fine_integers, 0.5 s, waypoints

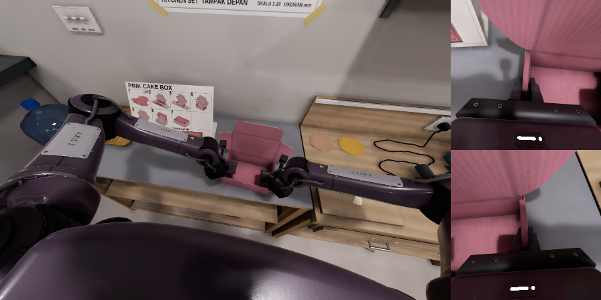R 468 -120 23, 56 -3 -83, -6 -100 0, 9. L 479 88 37, 58 -5 -81, -6 -100 3, 15. Base. Head 13 54. Camera 125 15 656, 57 13 -81, 22 -98 0
46760,-11959,2292,29836,-860,9225,938,47925,8759,3710,29511,-703,9442,1488,0,0,0,2197,9485

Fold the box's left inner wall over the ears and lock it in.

46772,-11888,2017,29773,-829,9378,836,47968,9122,3225,29749,-849,9445,687,-1,-4,-5,2195,9486
